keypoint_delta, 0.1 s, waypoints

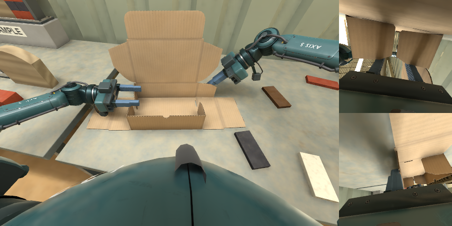R 163 344 427, -65 76 0, 1 0 -100, 0. L -113 326 342, 100 5 2, -2 -6 100, 56. Base. Head 6 51. Camera 1257, 0 78 63, 100 0 0

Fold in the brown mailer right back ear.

R506514451483478528477478529 L500513500500504502499502493 B500500500 E502496
